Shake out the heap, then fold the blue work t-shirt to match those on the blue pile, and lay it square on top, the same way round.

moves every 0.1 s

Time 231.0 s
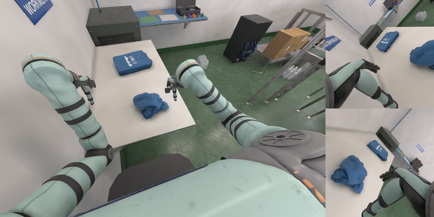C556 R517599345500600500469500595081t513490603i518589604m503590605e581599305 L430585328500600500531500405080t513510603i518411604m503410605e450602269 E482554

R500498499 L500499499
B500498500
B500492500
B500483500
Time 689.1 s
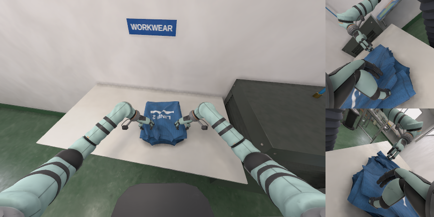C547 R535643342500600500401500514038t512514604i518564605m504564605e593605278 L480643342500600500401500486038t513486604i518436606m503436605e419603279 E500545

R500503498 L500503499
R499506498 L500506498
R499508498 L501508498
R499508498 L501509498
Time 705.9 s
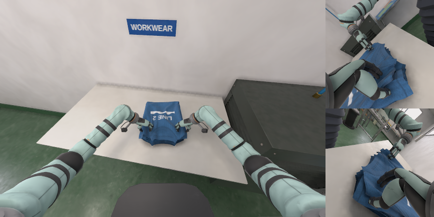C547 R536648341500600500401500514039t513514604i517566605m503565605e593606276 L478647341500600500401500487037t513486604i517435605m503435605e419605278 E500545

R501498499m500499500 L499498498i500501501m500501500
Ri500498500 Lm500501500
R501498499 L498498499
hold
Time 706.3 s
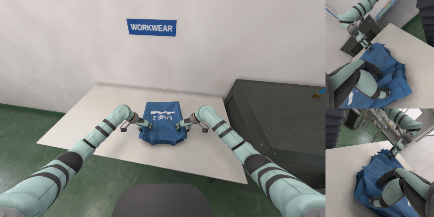C547 R537648341500600499401500513037t513515604i518563605m503564605e593606276 L478647341500600500401500487036t513485604i517436605m503436605e418605277 E500545

R501498499
L499499499
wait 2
L500498499
hold
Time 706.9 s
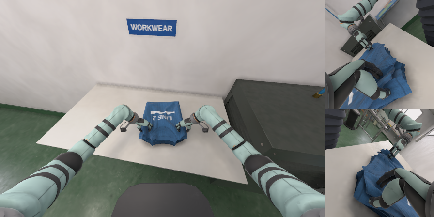C547 R537647341500600499401500513037t513515604i518563605m503564605e593606276 L477647341500600500401500487036t513485604i517436605m503436605e418605277 E500545

R500497499 L500497499
R501492498 L499492499500499499500
R501485498 L499485498
R502480497 L497480497
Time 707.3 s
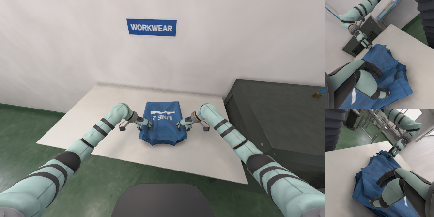C547 R537643341500600500401500513037t513515604i518563605m503564605e595605277 L477643341500600500401500486036t513485604i517436605m504436605e417604277 E500545

R505478495501500500500 L495478496
R509478494 L491478494
R512480492e512496497 L487480493
R516482491e513496494 L481483491
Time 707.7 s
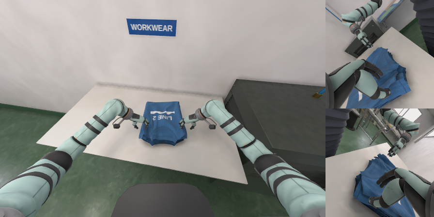C547 R542634338500600501401500514037t513515604i518563605m503564605e600602276 L472634338500600500401500486036t513485604i517436605m504436605e411601277 E500545

R520484489 L476484490
R524487488 L472487488
R526490487 L470490487e480496485
R523493488 L474493488
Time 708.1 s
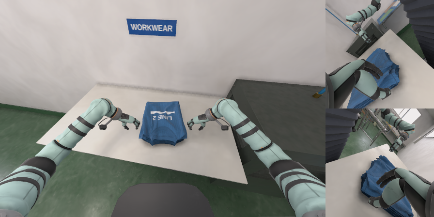C547 R553629333500600501401500514037t513515604i518563605m503564605e609599271 L460629333501600500401501486036t513485604i517436605m504436605e402598271 E500545

R518496491 L481496491
R510498495 L489498495
hold
hold
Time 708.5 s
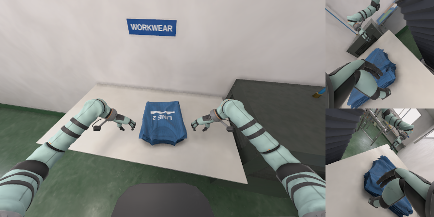C547 R556629332500600501401500514037t513515604i518563605m503564605e613598268 L456629332501600500401501486036t513485604i517436605m504436605e398597268 E500545

hold
R500498497500502500500t500497500i500504500m500503500 L500498497500499500500t500503500i500497500m500497500
R501497494500503500500t500491500i500509500m500509500 L499496494501497500500t500508500i500492500m500492500
R501495492500504500500t500486500i500514500m500514500 L499495492501496500500t500514500i500487500m500486500
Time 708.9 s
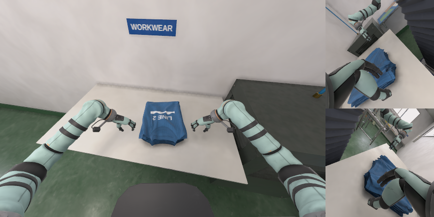C547 R556629330500600500401500517048t513510604i518570606m503569605e613598267 L456628330500600501401501483046t513490604i517431606m503431605e397597267 E500545

R501494491500505500500t500483500i500516500m500517500 L499494491500495500500t500517500i500484500m500483500
R502494491500505500500t500483499i500516499m500517500 L498494491499495500500t500518499i500486500m500482500
R502494491500505500500i500511498m500512500 L498494491500495500500i500489499
R502494491500506500500t500494499i500506499 L498494491500495500500t500507499i500493499
